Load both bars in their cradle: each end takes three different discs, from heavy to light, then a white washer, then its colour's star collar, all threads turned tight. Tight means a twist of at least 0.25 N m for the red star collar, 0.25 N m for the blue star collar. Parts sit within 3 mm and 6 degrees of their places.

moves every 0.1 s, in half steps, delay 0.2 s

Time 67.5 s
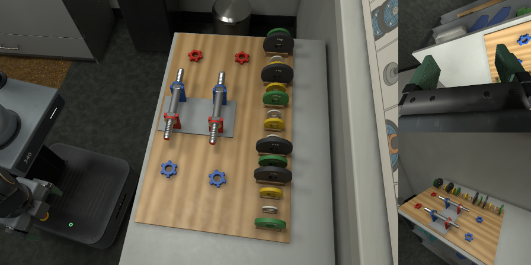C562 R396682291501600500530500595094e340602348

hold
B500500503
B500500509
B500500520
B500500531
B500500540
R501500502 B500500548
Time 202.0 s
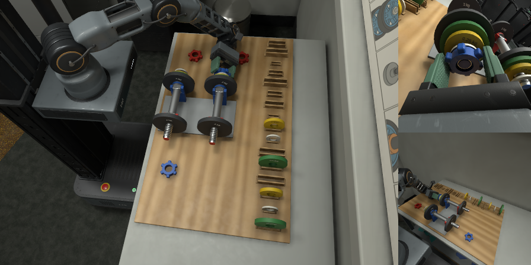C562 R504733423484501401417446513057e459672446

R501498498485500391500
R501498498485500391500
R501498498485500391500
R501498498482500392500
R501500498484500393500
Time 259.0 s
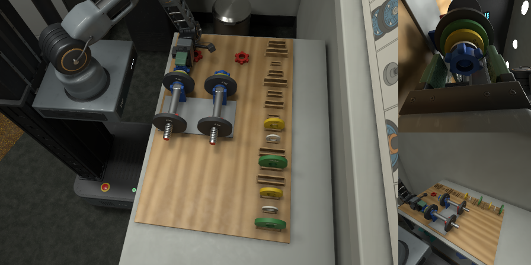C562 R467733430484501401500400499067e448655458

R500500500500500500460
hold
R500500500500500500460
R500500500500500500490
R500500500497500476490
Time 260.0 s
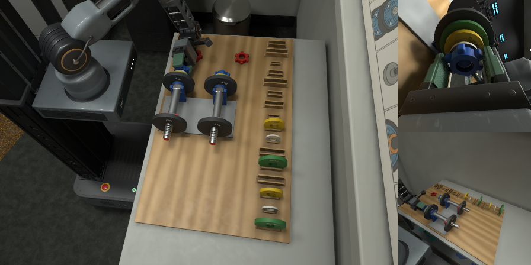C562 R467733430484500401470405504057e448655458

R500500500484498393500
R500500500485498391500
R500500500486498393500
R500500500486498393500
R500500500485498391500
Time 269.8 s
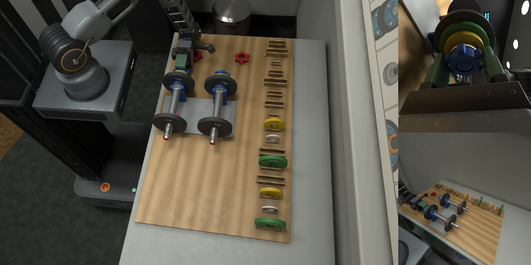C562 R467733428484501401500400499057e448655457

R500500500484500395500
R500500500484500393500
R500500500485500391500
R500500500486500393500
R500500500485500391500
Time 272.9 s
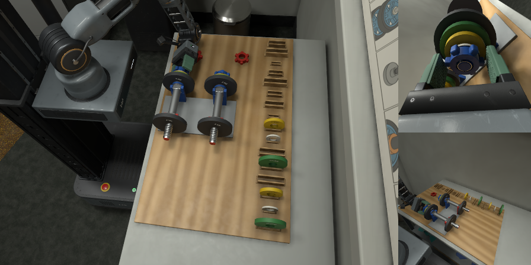C562 R467733428484501401430571511067e448655457

R500500500516500607500
R500500500516500607500
R500500500515500609500
R500500500515498609500
R500500500516500607500
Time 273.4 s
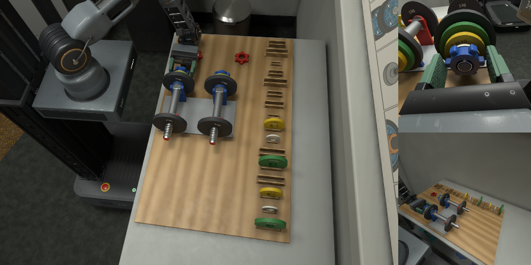C562 R467733428484501401402491516067e448655457

R500498500516500607500
R501500498516500607500
R501500498516500607500
R500500500516500601500
R500500500509500566500
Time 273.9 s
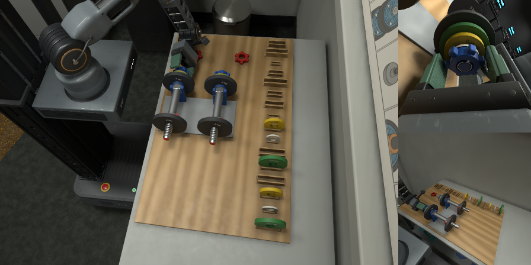C562 R467733428485500401462408506067e448655457

hold
hold
R500500500500500500460
R500500500500500500460
R500500500500500500460
R500500500500500500460
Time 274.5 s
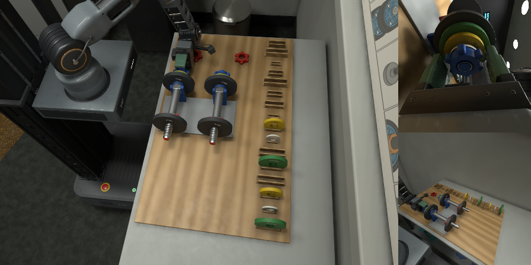C562 R467733428484500401500400500067e448655457

R500500500500500500460
R500500500500500500490
R500500500500500492490
R500500500494500457490
R498500499489500417500
R498500499485500397500
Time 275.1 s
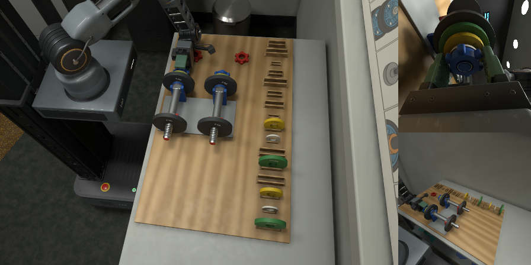C562 R467733428484500401499400500057e448655457

R498500499485500391500
R500500500486500393500
R500500500486498393500
R500500500485498391500
R501502498485498391500
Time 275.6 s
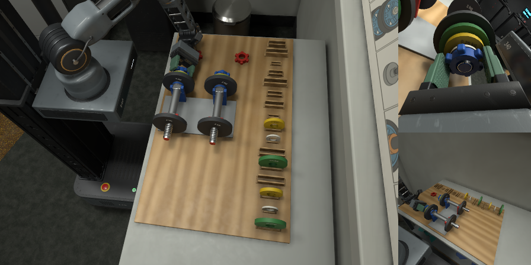C562 R467733428484500401423437512057e448655457

R501502498485498391500
R501502498486498393500
R501502498486498393500
R501502498485498391500
R501502498484496393500
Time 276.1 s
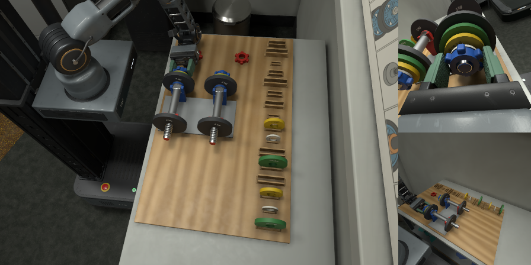C562 R466733427483500401403520516057e449655456

R501500498484496393500
R501500498485496391500
R502500499485498397500
R502500499491498434500
hold
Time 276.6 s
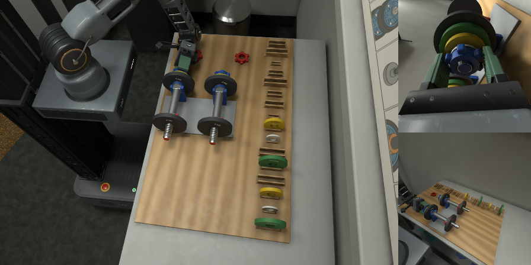C562 R466733427484501401472596505057e449654456

hold
R502500501500498500500
hold
R502500501500498500510
hold
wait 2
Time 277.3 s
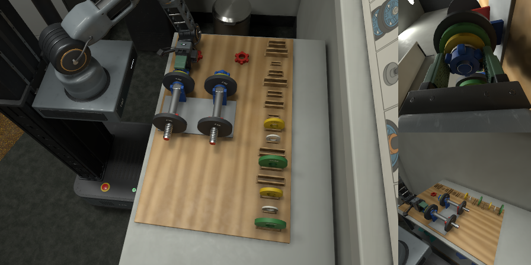C562 R466733427484501401501600500057e449654456

R500500500502500509500
R500500500506500543500
R501500498511500583500
R498500499515500603500
R498500499516500607500
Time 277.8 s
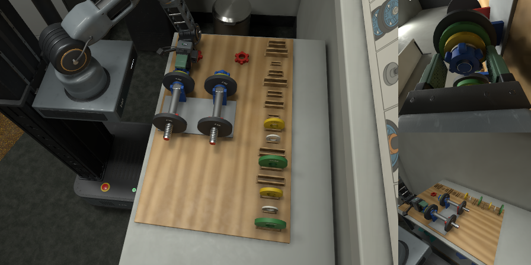C562 R467733427484501401489599502067e448654456

R500500500516500607500
R500500500515500609500
R500500500515500609500
R500500500516500607500
R500500500516500607500
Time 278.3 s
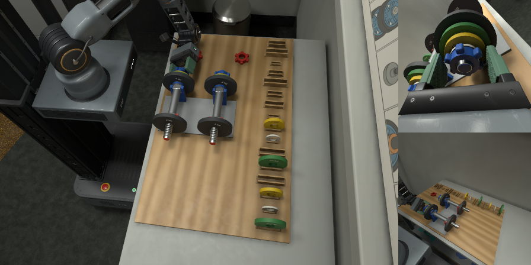C562 R466733427485500401418556513067e448654457

R500500500516500607500
R500500500516500607500
R500500500516500607500
R501500498516500607500
R501500498515500609500
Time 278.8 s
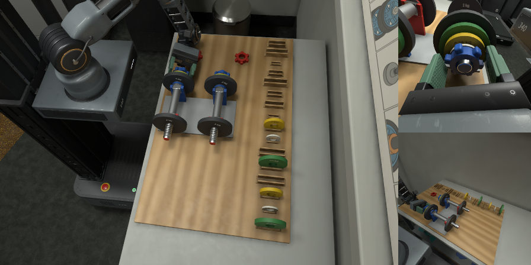C562 R466733427485500401413453513067e448654457

R500498500515500609500
R500500500516500601500
R500500500510500564500
R500500500505500526500
hold
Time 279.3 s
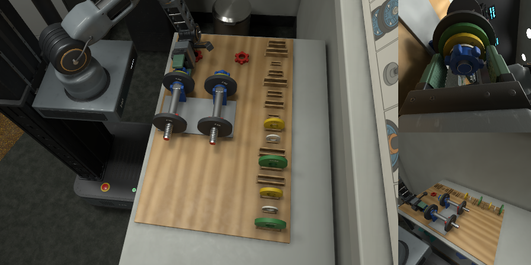C562 R466733427484501401488401501067e448654456

R500500500500500500460
R500500500499500498460
R500500500498500499460
R500500500500500500500
R500500500500500500460
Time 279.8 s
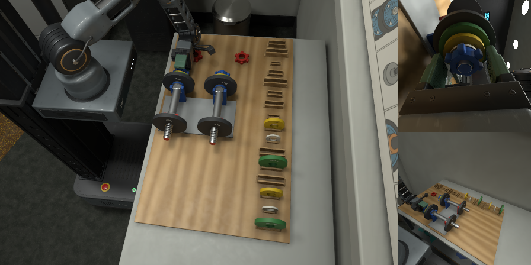C562 R466733427484500401499400500062e448654456

R500500500500500500490
R500500500500500492490
R501500498495500455490
R501500498488500415500
R501500498486500393500
R501500498485498389500
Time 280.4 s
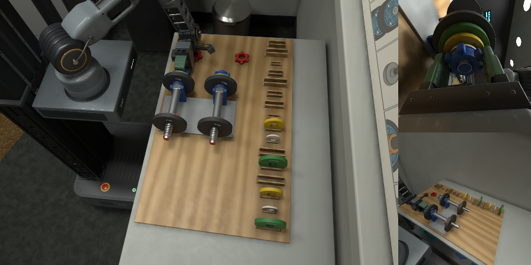C562 R466733427484500401487401502057e449655456

R501500498485498389500
R501500498485498389500
R501500498486498387500
R501500498485498389500
R501500498486498387500
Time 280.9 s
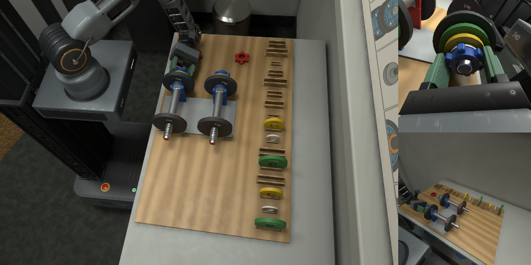C562 R466733427484500401411457515057e449655456

R501500498486498393500
R501500498489498413500
R501500498491498439500
R501500498495498461500
R501500498495498474500
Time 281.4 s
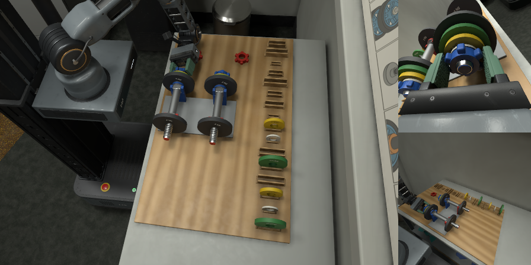C562 R466733427483500401413547515057e449654456

R501500498498498479500
R501500498498498480500
R501500498498498480500
R501500498498498480500
R501500498498498480500
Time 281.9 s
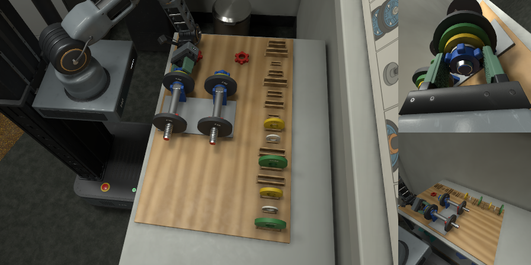C562 R466733427484501401428568512057e449654456

R501500498498498480500
R501500498498498480500
R501500498498498480500
R501500498496498480500
R501500498496498478500
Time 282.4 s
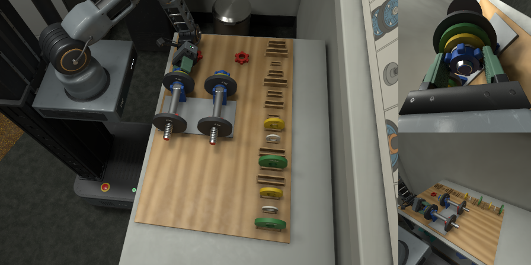C562 R466733427484501401442581510057e449654456

R501500498497498482500
R500500500501500504500
hold
hold
hold
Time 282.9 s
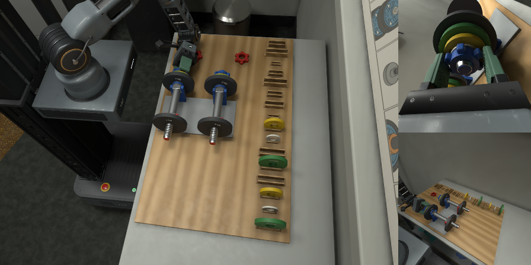C562 R466733426485501401448585509057e449654456

hold
R500500500500502500513
hold
hold
hold
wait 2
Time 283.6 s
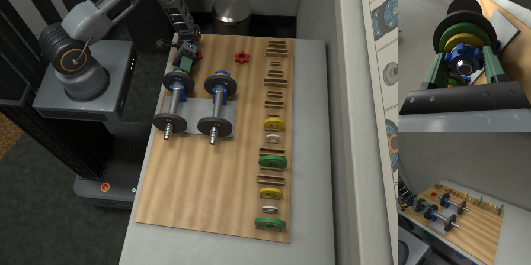C562 R466733426484500401448585509057e449654456

hold
hold
R502500509502500499500
R503500518507500498500
R504502528515502492500
R505504533523506486500
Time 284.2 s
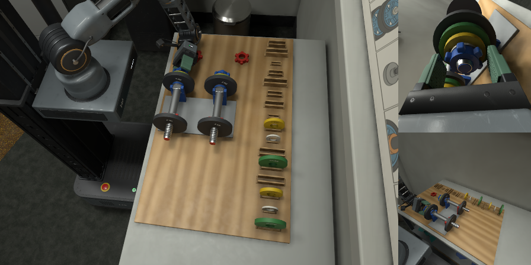C562 R466733427484501401448585510070e449654456

R514496529530506484500
R528486519534508483466
R540474500542510477500
R549466482550512473500
R557460469555512471500
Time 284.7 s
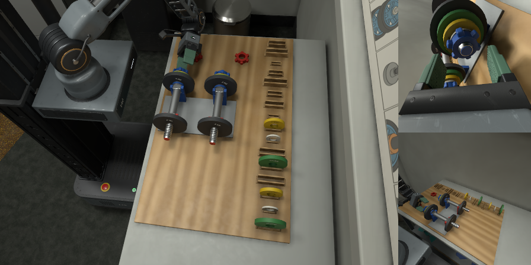C562 R471732434480528406461586533070e446646455

R560458462555510471500
R563456456552510472500
R565456451548510473500
R570458442543510475500
R570464435540508479500
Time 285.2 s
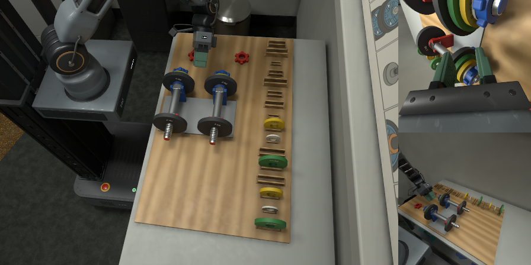C562 R484722426485568429484569570036e442624437

R572470428535508479500
R572476419530506482500
R572486413527506485500
R570494406525504487500
R566504401521504487500
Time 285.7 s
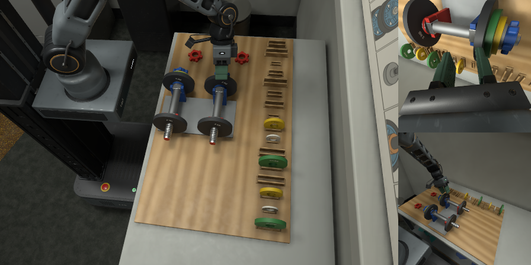C562 R505713406497591460503540591036e439615418

R562510398518504489500
R558516396515504492500
R555522393512502493500
R554526391511502493500
R552530390511502493500
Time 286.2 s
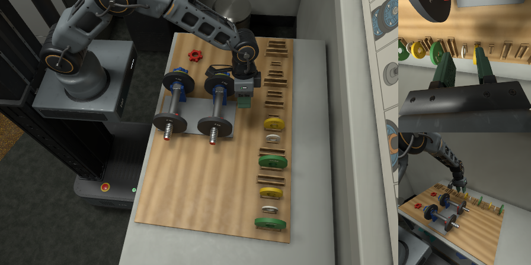C562 R521714379505597476509523597036e446621403

R549534392510502495500
R546538395507502496500
R545546405506502495500
R540554422506500495500
R528556454508502494500
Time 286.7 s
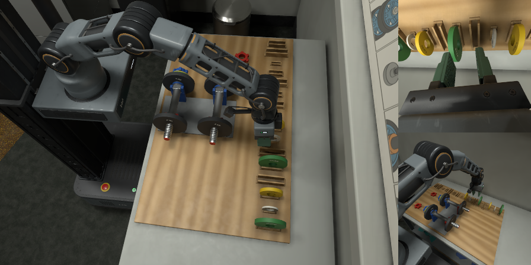C562 R533721353509598484512515598036e455639387

R518554480512502493500
R513546498515502492500
R510540503515502492500
R505530504510502495500
R503520503505502497500
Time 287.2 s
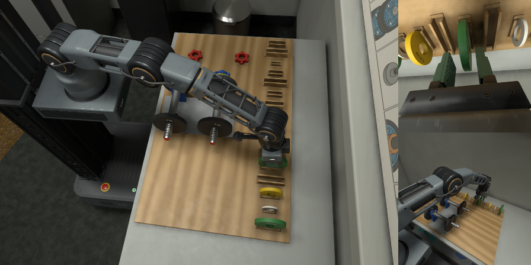C562 R540735342515599494514504599036e459659379

hold
hold
R500500500
hold
hold
R500498500
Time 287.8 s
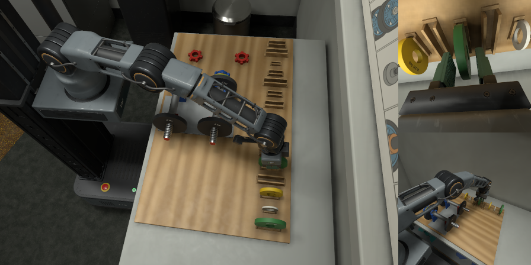C562 R541739342517599498515500599036e459662377

R500496500501500498464
hold
hold
hold
hold
hold
